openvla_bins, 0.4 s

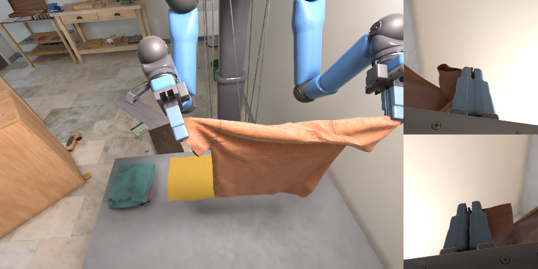R -44 1 408, 34 91 -24, 2 25 97, 7. L 419 -40 405, -18 95 -24, -3 -25 -97, 3. Base. Camera 1643, -6 -68 -73

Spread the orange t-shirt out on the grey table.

128 128 128 128 128 128 16 128 128 128 128 128 128 13 128 128 128
